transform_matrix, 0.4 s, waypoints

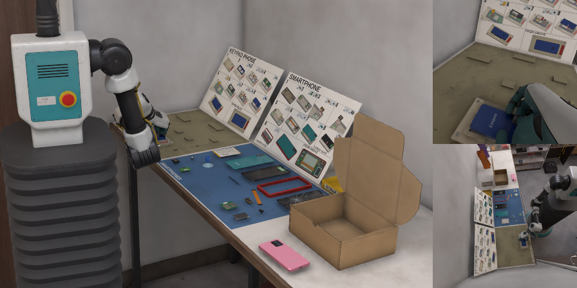R 462 -392 27, 47 10 -88, 19 -98 -1, 16, tips 17 25 107, 17 69 107, 6 43 74, -10 40 66, -22 39 60. Base. Camera -1891 90 956, 88 -28 -38, -29 -96 1
matrix: 0.862 0.186 0.471 0.462 0.159 -0.982 0.097 -0.392 0.481 -0.008 -0.877 0.027; gripper: 0.016; thumb: 0.017 0.025 0.107; index: 0.017 0.069 0.107; middle: 0.006 0.043 0.074; ring: -0.010 0.040 0.066; little: -0.022 0.039 0.060
base: 0.000 0.000 0.000

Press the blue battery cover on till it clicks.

matrix: 0.927 0.186 0.325 0.457 0.174 -0.983 0.065 -0.392 0.332 -0.004 -0.943 0.025; middle: 0.006 0.044 0.074; ring: -0.009 0.040 0.066; little: -0.021 0.039 0.060
base: 0.000 0.000 0.001
